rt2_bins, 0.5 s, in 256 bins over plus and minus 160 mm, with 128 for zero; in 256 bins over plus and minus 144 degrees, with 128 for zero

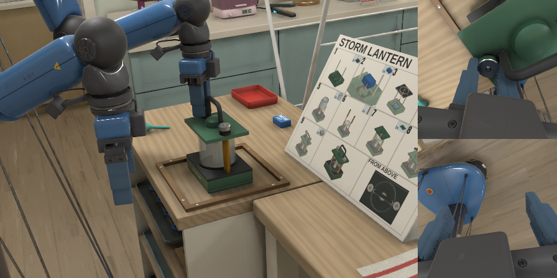R 312 -334 160, 1 0 -100, 0 -100 0, 94. L 465 5 143, 0 0 -100, -45 -89 0, 24. Base. Camera 404 -1067 539, 6 91 -40, 99 -10 -8

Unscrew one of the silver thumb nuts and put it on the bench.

0 128 128 128 128 128 128 0 132 131 128 128 128 91 160 128 128 128
